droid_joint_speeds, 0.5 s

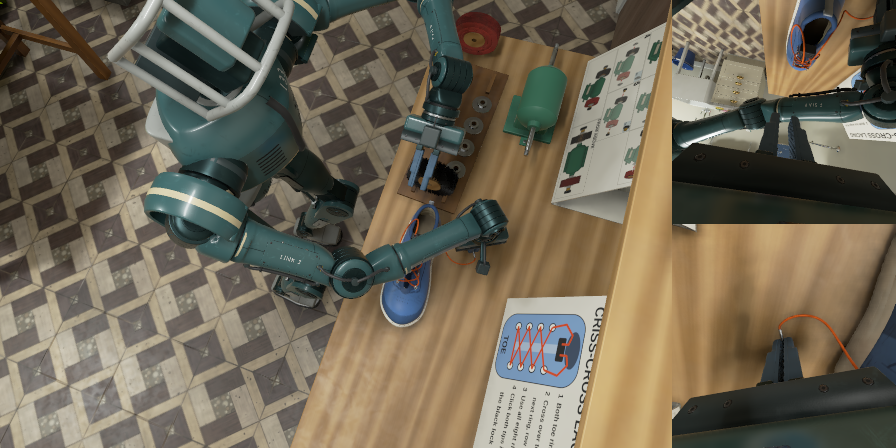R joints 61 -1 -63 48 -129 89 106, 553 -10 12, 0 0 -100, -89 -46 0, 3. L joints 77 45 -71 114 -69 54 148, 402 2 278, -4 -81 -58, 100 -6 1, 14. Torso joints 408. Base. Camera 471 -415 1252, -19 28 -94, 94 32 -10

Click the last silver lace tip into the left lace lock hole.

[0.05, 0.05, 0.02, 0.16, 0.04, 0.13, 0.07, 1.00, 0.00, 0.00, 0.00, 0.01, 0.00, 0.00, 0.01, 0.87, 0.000, 0.000, 0.000, 0.000]
